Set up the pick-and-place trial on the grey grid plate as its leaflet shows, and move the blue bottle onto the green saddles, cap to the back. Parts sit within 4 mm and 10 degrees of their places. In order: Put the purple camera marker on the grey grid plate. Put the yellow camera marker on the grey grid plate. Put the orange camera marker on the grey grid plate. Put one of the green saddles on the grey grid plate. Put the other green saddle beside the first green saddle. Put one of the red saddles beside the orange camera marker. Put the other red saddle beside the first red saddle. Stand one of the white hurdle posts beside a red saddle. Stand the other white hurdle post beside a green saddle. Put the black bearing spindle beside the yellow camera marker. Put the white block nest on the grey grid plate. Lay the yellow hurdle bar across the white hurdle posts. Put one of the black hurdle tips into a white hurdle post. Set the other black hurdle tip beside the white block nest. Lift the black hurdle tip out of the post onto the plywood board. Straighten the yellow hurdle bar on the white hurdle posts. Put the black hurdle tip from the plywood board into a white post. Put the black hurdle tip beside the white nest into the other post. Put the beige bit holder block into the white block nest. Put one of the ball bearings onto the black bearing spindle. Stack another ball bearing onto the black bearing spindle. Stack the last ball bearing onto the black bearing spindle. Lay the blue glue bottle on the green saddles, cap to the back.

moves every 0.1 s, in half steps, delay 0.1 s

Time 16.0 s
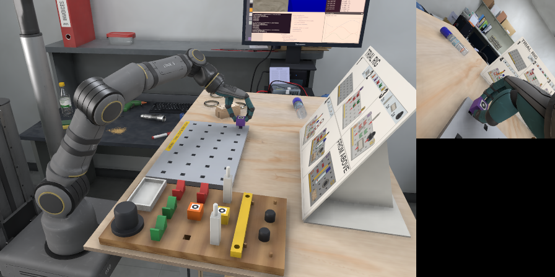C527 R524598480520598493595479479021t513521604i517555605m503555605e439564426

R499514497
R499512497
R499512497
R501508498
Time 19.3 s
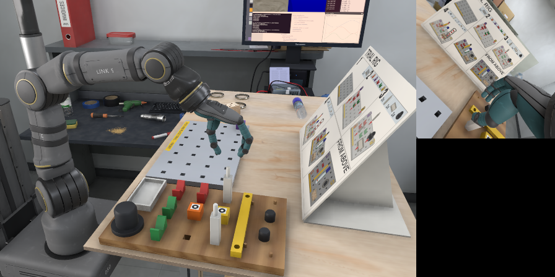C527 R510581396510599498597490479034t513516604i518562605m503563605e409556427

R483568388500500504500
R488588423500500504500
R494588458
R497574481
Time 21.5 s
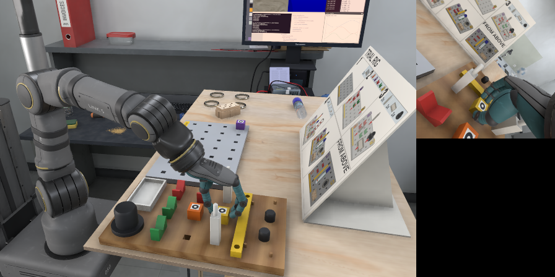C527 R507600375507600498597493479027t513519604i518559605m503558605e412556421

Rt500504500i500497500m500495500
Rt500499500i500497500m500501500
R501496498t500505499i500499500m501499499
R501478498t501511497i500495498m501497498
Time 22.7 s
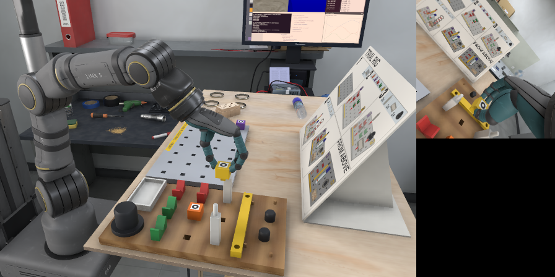C527 R507576382507600498597493479021t513522604i518556605m504556605e413556421

R506514633
R506552618
R505582598
R504600567
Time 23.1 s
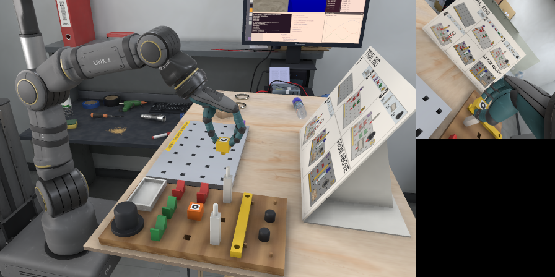C527 R508576402507600498597492478021t513522604i517556605m504556605e408557428

R501604538
R500590515
R499570506
R500542500
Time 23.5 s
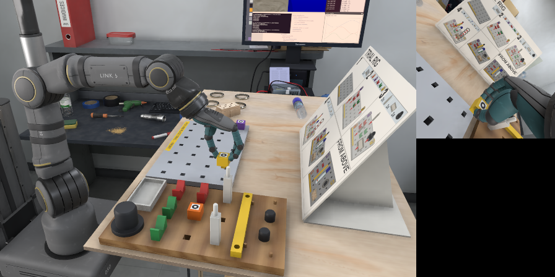C527 R508591410507600498597493478021t513522604i517556605m504556605e404557433

R501522498
R501508498
hold
hold
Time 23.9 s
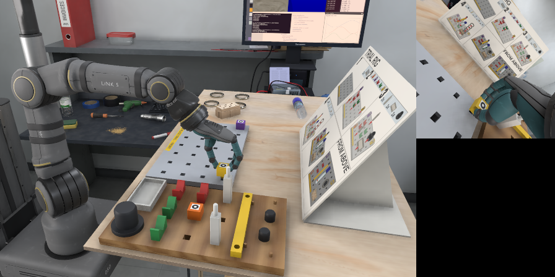C527 R508597411507600498597492478021t513522604i517556605m504556605e403557433

hold
R501500498502498501500
R501502498504494500500
R501504498504492500500
R501508498
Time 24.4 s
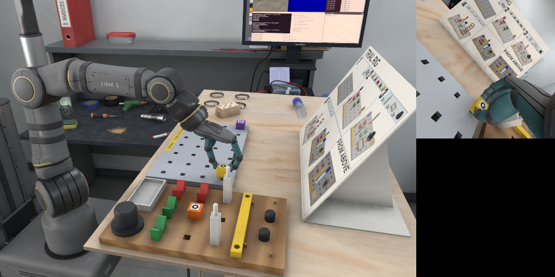C527 R508597411507600499598493479021t513522604i517556605m504556605e403557433

R501512498502496501500
R501514498
R501514498
R501514498
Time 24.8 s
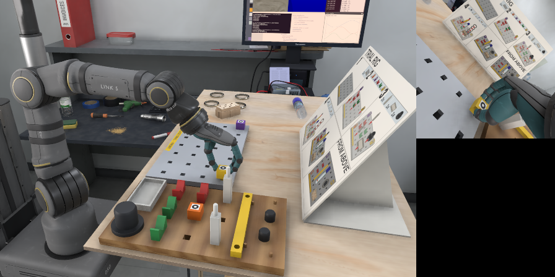C527 R508599411507600500598493482021t513522604i517556605m504556605e403557433

R501512498
hold
hold
hold
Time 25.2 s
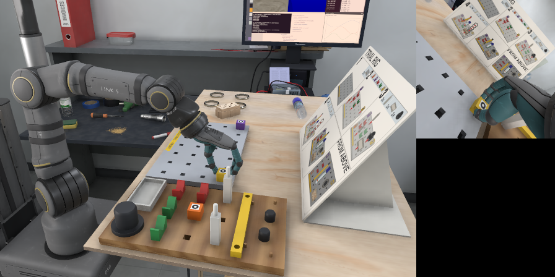C527 R508600411507600500598493482021t513522604i517556605m504556605e403557433

Rt501511498i500493499m500496499
R501500498t500504500i500498500m500498500
Rt500499500i500501500m500501500
Rt500499500i500501500m500501500
Rt500498500i500502500m500502500
R501496498t500498500i500502500m500503500
R501474498t500496500i500504500m500504500
R500444496m500504500
R496410485501502503500t500497500m500503500
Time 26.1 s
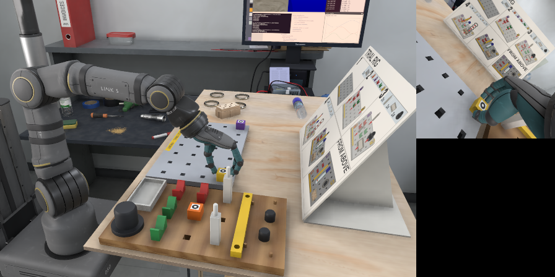C527 R508600411507600501598493482028t513519604i518560605m504560605e403557432

R489390469500502504500
R477400438500502504500i500501500m500501500
R464424408500502504500t500499500
R452460383500502504500
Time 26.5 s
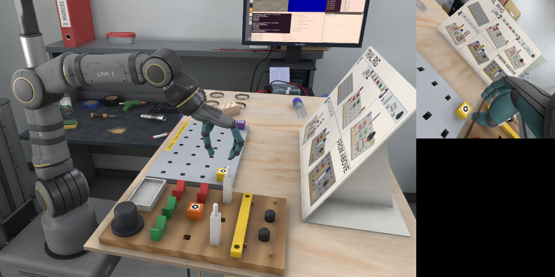C527 R507585407505600501598495481033t513516604i518562605m504563605e405557431

R448492373499502506500
R450530374499502506500
R453558386499502506500
R466584418
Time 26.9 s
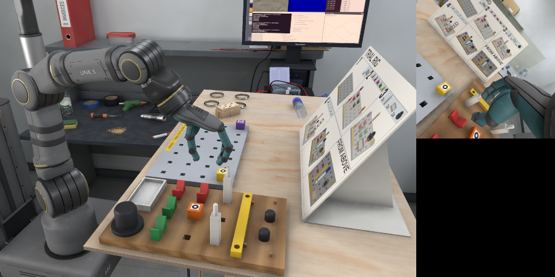C527 R499581389503600500598497480034t513516604i518563605m504563605e406557428

R479596447498502504500
R490590474498502504500
R496572489
R500544496
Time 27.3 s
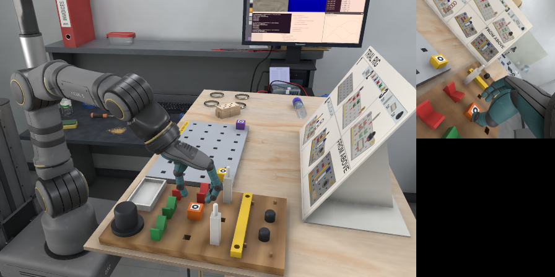C527 R494595378501600500598499479034t513516604i518563605m504563605e406557427

R501522498
hold
hold
hold
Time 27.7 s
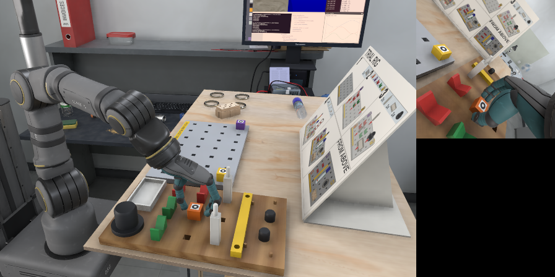C527 R494600378500600500598500479034t513516604i518563605m504563605e405557427

hold
R500502500t500505500i500495500m500495500
hold
Rt500505500i500495500m500495500
R503502499t500504500i500495500m500495500
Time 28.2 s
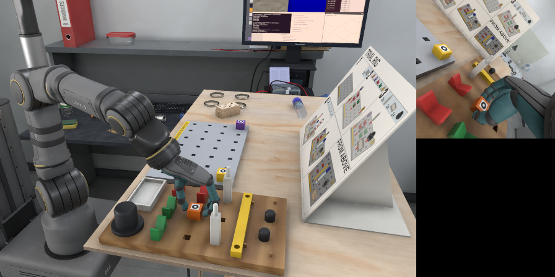C527 R494601378500600500598500479026t513520604i518559605m504559605e405557427

Rt500504500i500495500m500495500
Rt500499500i500499500m500497500
Rt500506499i500497499m500499499
R501498498t501513497i500493498m500498499
R500476500t501518495i500490497m500496498
R499450502
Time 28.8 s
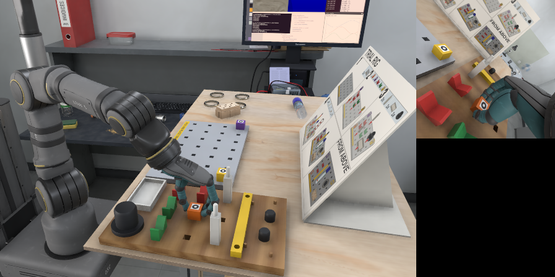C527 R494601378500600500598500479022t513521605i518556605m504556605e405557427

R499420522t501517495i499489497m500493498
R499406548e496502520
R497418583
R495444613
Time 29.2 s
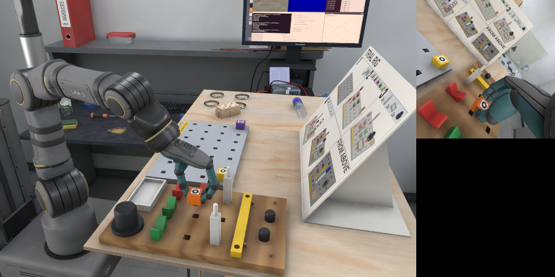C527 R494591381500600500598500479021t513522604i517556605m503556605e405557428

R494472635
R494492645
R493504647500502500500
R492512649
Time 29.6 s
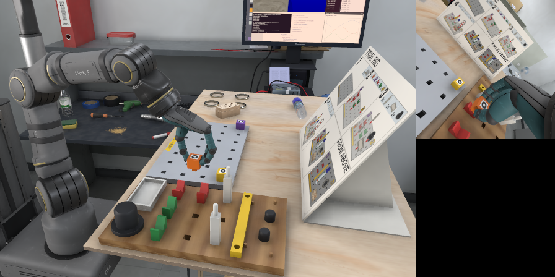C527 R493584400500600500598500479021t513522604i517556605m503556605e400558436

R492514649
R494516650
R494516650e473516523
R495518648e478510510
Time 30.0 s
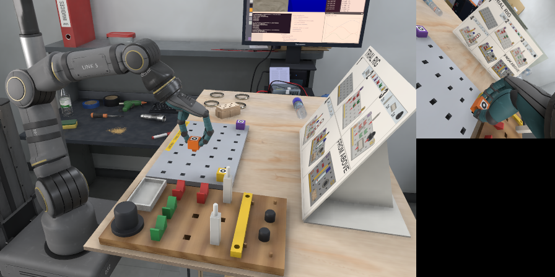C527 R492586424500600499598500478021t513522604i517556605m503556605e393562443

R493516647e484506502
R493516647e495500496
R492516649e506498496
R494516650e517496501
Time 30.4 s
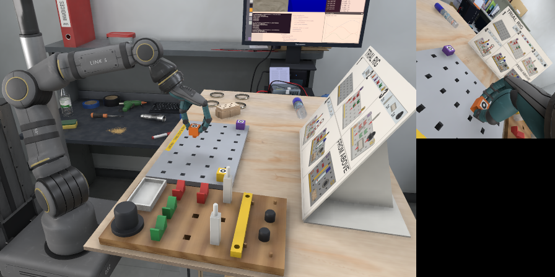C527 R491589447500600499598500478021t513522604i517556605m503556605e390563445

R492516649e529492499
R494518645e538492508
R493522637e542496514
R495526622503500499500e539500521
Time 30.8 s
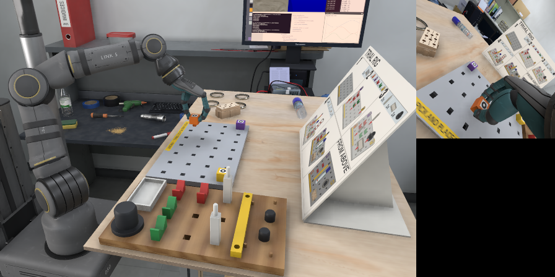C527 R490591471500600499598500478021t513522604i517556605m503556606e394562445

R496530590e530502515
R498534556e517502512
R499526528e508500506
hold
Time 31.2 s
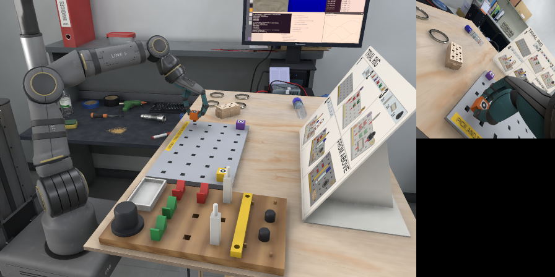C527 R490596487500600499597500478021t513522604i517556605m503556606e399562448

hold
hold
R502500496
hold
hold
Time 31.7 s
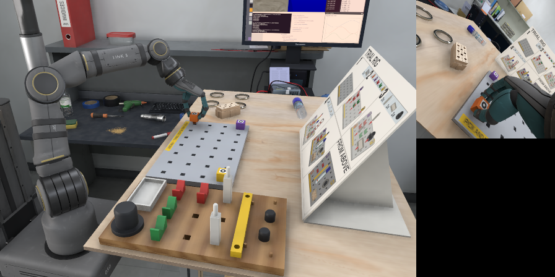C527 R490598489500600500598500478021t513522604i517556605m503556606e399562448

R502500496503498499500
R501502498
R501506498503498499500
R502508496
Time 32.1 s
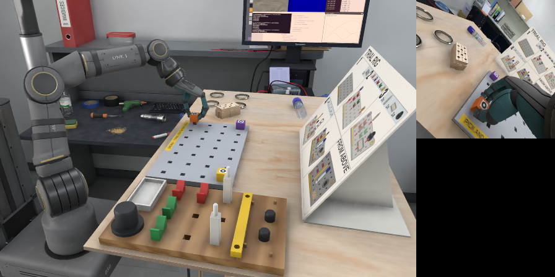C527 R490598489501600501598500479021t513522604i517556605m503556606e399562448

R502510496
R502512496
R502514496
R501514498
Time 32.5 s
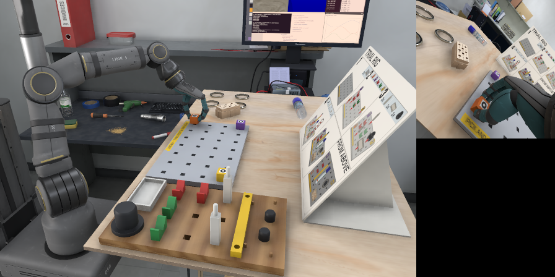C527 R490600489501600501598499479021t513522604i517556605m503556605e398562447

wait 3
Rt501512497i500492498m500495498
R502500496t500504499i500497499m500498499
Rt500499500i500501500m500501500
Rt500499500i500501500
Rt500498500i500502500m500502500
R502496496t500498500i500502500m500503500
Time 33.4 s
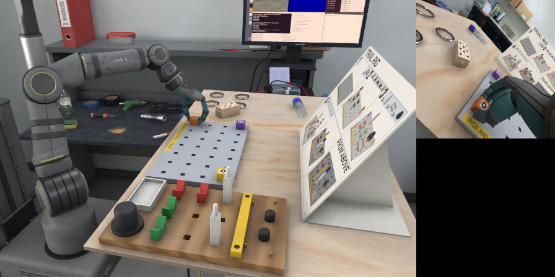C527 R490601489501600501598499479024t513520604i517557605m503557605e398562447

R500474489t500495500i500506500m500507500
R499448478m500505500
R495438441t500497500
R493444401
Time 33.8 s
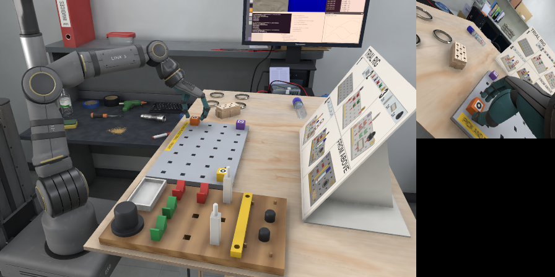C527 R489597487501600501598499479034t513516604i517563605m503563605e398562447

R489462369
R490476352
R489486345
R488492342499502502500
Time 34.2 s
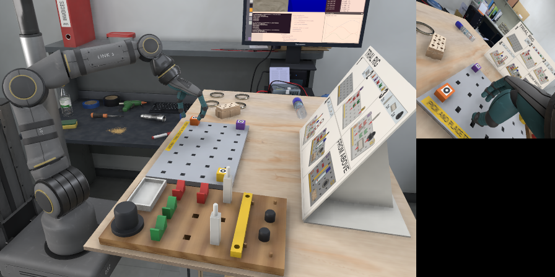C527 R488591468501600501598499479035t513516604i517563605m503563605e392561440

R486496341
R486498341e464512489
R488498342
R488498342
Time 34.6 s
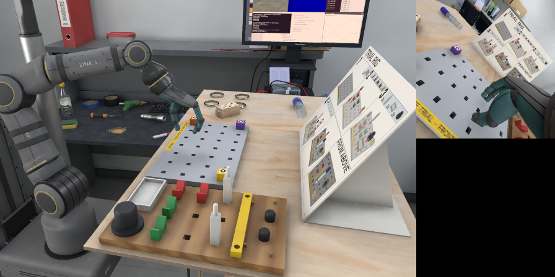C527 R485590444501600501598500478035t513516604i517563605m503563605e384563437

R487498344497502501500
R487500344
R487500344
R488500342
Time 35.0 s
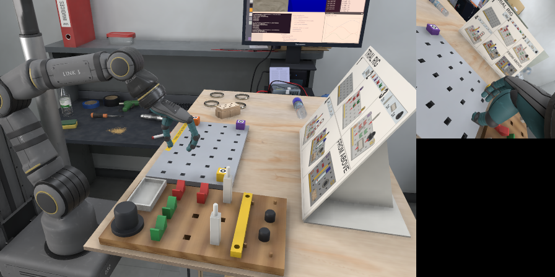C527 R483590420501600501598500478035t513516604i517563605m503563605e382563434

R490500343
R489500345
R489502345
R488504347497502501500
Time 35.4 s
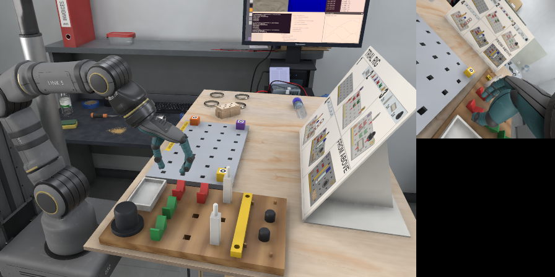C527 R481590396500600501598500478035t513516604i517563605m503563605e385561430

R487508353
R490512367
R493522401
R496528435
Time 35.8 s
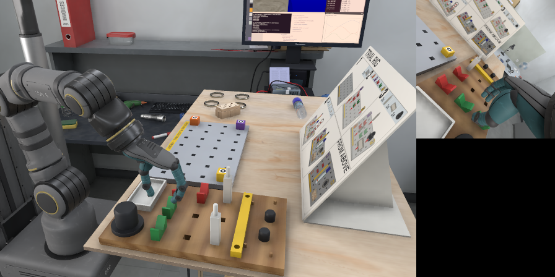C527 R479591373500600501597500477035t513516604i517563605m503563605e392558425

R497524466
hold
hold
R501502498
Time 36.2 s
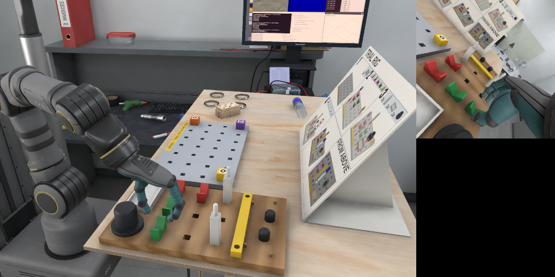C527 R478594367500600500597500477035t513516604i517563605m503563605e395558423

hold
hold
R502518501t500502500i500498500m500498500
R503534499t500506499i500496499m500498499
R503542499t500503500i500497500m500497500
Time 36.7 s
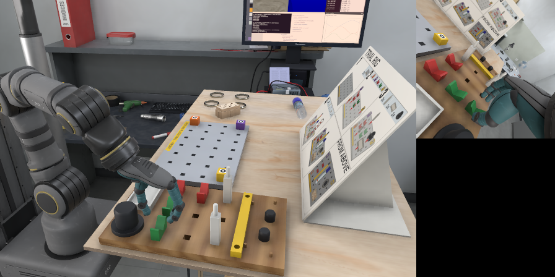C527 R478596367500600500597500477033t513516604i517563605m503562605e395558423

R503540499t500503500m500499500
R500528500t501507499i500495500m500497500
R500516500t500501500i500499500m500499500
Rt500506499i500495499m500497499
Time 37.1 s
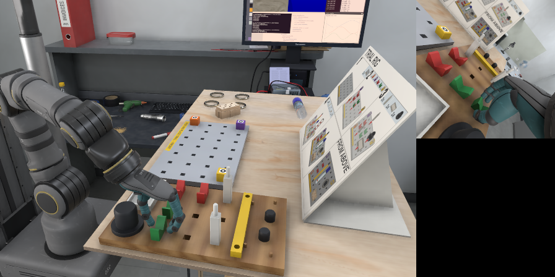C527 R478601367500600500597500477024t513522604i517558605m503560605e395558423

Rt499497501i500501500m500499500
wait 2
R503502499t500502500i500498500m500498500
Rt500506500i500496500m500495500
Ri500496500
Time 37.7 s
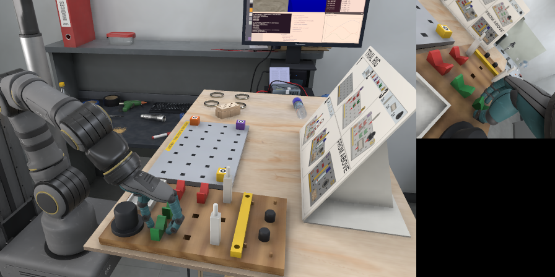C527 R478602367500600500597500477025t512521605i517558605m503558605e394558423

Rt500505500i500496500m500495500
Rt500505500i500495500m500495500
Rt501500500m500495500
Rm501500500
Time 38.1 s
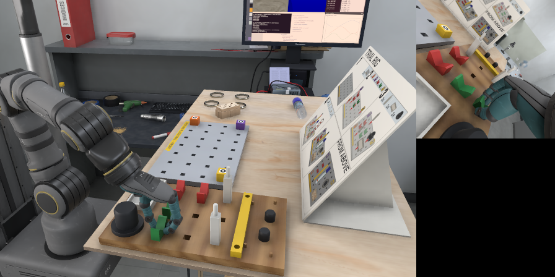C527 R478602367500600500597500477014t513526605i517553605m503553605e395558423

R503496499t501507498i500497499m500499499
R501478498t501514496i500495498m500498499
R501452503t501518494i500492497m500495498
R505422519t501516495
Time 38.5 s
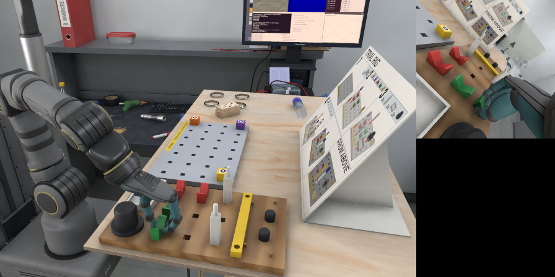C527 R478601367500600500597500477012t513527605i517552605m503552605e395558423

R511408546i500490497m500494497
R516420583
R521446612
R523474632
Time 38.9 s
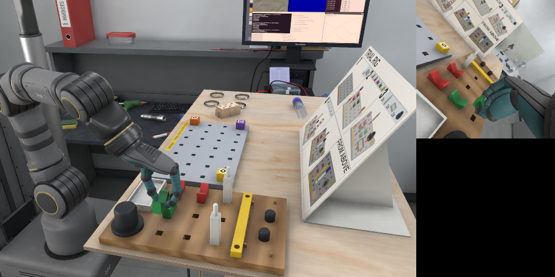C527 R480589373500600500597500477011t513528604i518552605m503552605e394558424

R525496644
R524508646
R526516646
R524518646
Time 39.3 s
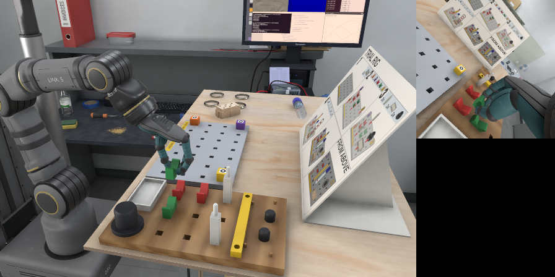C527 R483586395500600500597500477011t513528604i518552605m503551605e388560429

R526520646
R526520646
R526522646
R526522646
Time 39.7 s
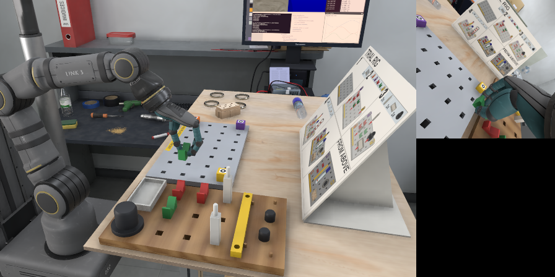C527 R487589418500600499597500477011t513528605i518552605m503551605e386561432

R525524644e521496518
R523526634
R521530618
R515534587
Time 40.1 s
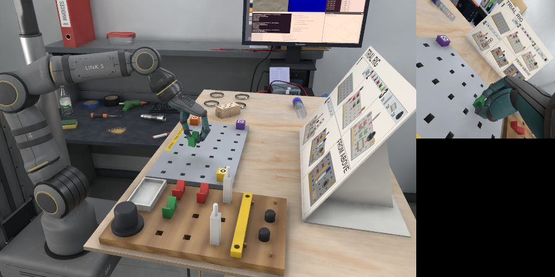C527 R491593441500600499597500477011t513528605i518552605m503551605e389560434

R511536555
R506528527
hold
Rt500515495m501495498
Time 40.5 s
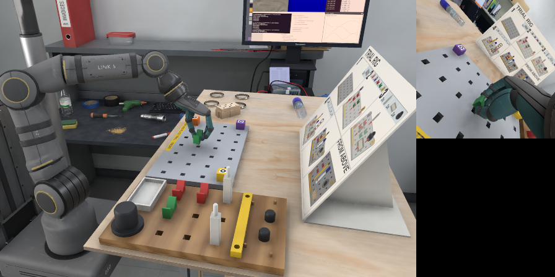C527 R493598452500600500597500477011t513528605i518552605m503551605e392560435

R501502498500498500500
hold
hold
hold
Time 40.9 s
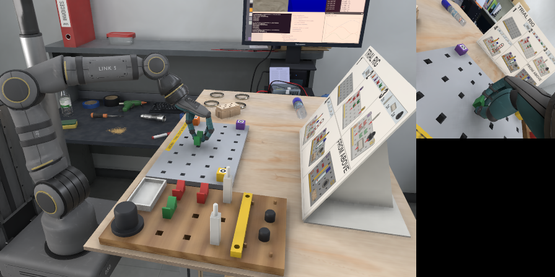C527 R494599453500600500597500477011t512528604i518551605m504552605e392560435

R499500497503498499500
R499504497503496497500
R499508497
R499512497
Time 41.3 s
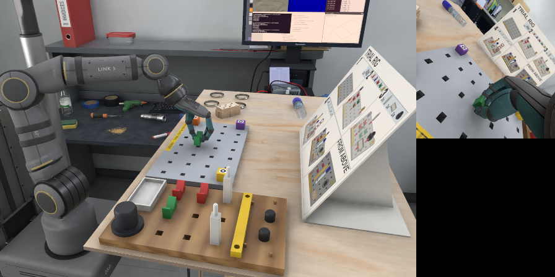C527 R493599453500600500598500478011t512528604i518551605m504552605e392560435

R499512497
R502512496
R502514496
R502514496
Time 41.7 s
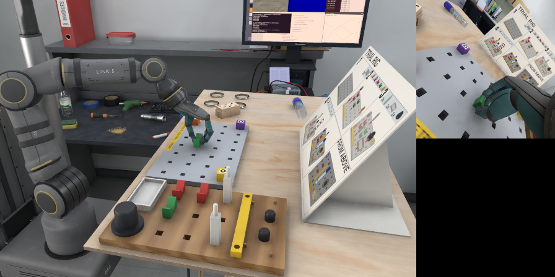C527 R493601453501600501598499479011t512528604i518551605m504552605e391560435

R501510498
hold
hold
hold
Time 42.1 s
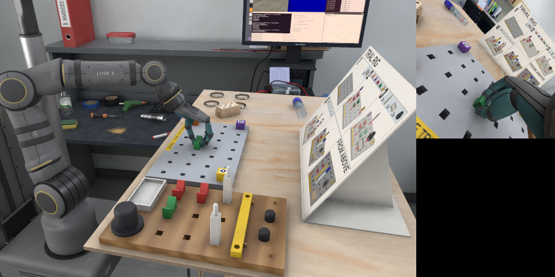C527 R493603452501600501598499479012t512527605i518552605m504552605e390560435

Rt501507498i499495498m500497499
R501500498t501500500i500499500m500499500
Rt500499500i500501500m500501500
Rt500499500i500502500m500502500
Rt500498500i500502500m500503500
R502496496t500497500i500503500m500503500
R501476494t500494500i500506500m500506500
R501454483i500504500m500503500
R495442452m500502500
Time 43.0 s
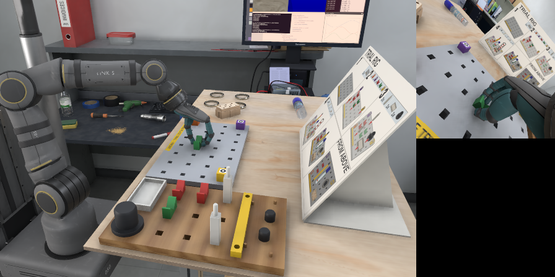C527 R493602452501600501598499479020t512523605i518556605m504556605e390560435

R488444416500502500500
R484456386
R480470369
R481482363
